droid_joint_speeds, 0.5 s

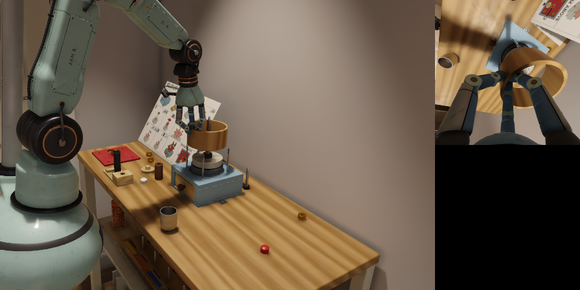R joints -10 5 116 -3 44 11, 417 65 233, 13 1 -99, 99 1 13, 1, tips 0 -13 146, 5 4 146, -5 4 146. Torso joints 283. Base. Camera -203 -941 641, 54 76 -36, 82 -57 5

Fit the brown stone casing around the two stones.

[0.01, 0.03, 0.03, 0.00, -0.08, 0.00, 0.84, 0.000, 0.000, 0.000, 0.000, 0.000, 0.000, 0.000, 0.000, 0.000, 0.000, 0.000, 0.000, 0.000]
